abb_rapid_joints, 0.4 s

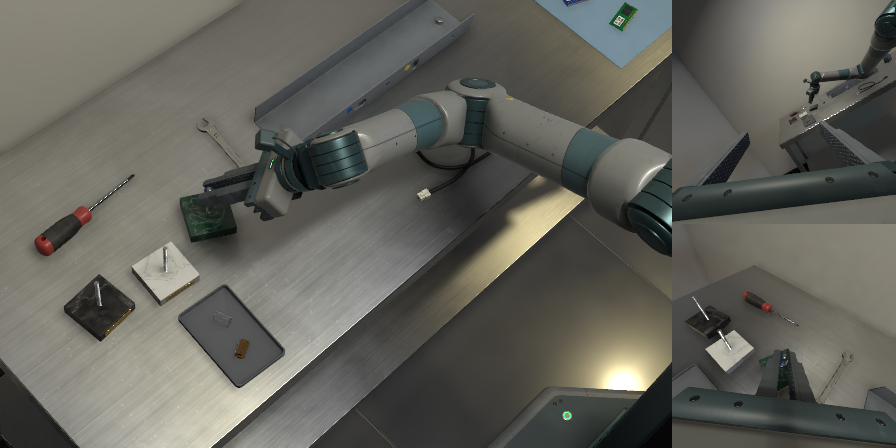R joints -22 55 42 116 -153 89 51, 410 -787 79, 36 -61 -71, -86 -51 1, 15. L joints 44 20 -11 102 -75 79 -61, 604 48 296, 0 -100 -8, -92 3 -39, 128. Torso joints 686. Camera 1059 -104 1551, -44 -30 -85, -71 70 12
T_ROB_R: MoveAbsJ [-22.5,54.9,42.1,115.9,-152.9,89.4,51.1], vmax, fine, tool0;
T_ROB_R: g_MoveTo 14.7;
T_ROB_L: MoveAbsJ [43.6,20.2,-11.2,102.3,-75.0,78.9,-60.7], vmax, fine, tool0;
T_ROB_L: g_MoveTo 128.0;
Set_torso [686.3];

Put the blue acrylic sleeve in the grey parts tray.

T_ROB_R: MoveAbsJ [-20.0,59.8,45.4,117.8,-147.5,96.0,50.4], vmax, fine, tool0;
T_ROB_R: g_MoveTo 0.0;
